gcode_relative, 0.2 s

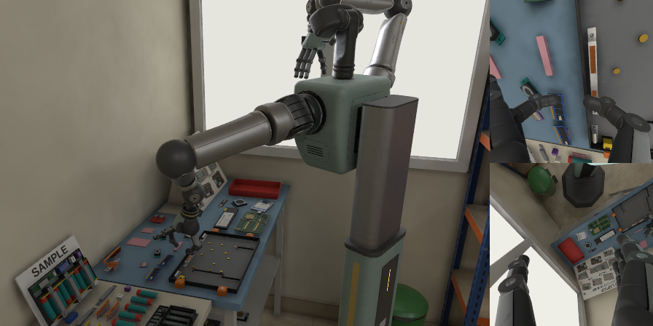R 292 -179 604, 0 0 -100, 0 100 0, 126, tips 0 -75 145, 23 74 147, 0 74 147, -23 74 147. L 398 400 32, 22 10 -97, -93 -28 -24, 32, tips 0 25 129, 23 -102 129, 0 -24 130, -23 -101 130. Base. Camera -615 1116 790, 66 -67 -34, -71 -70 0

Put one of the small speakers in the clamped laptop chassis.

T1 G91 G1 X0.3 Y0.1 Z0.0
T2 G91 G1 X21.9 Y13.5 Z-0.4 A0.0 B2.9 C-14.2 S41.0
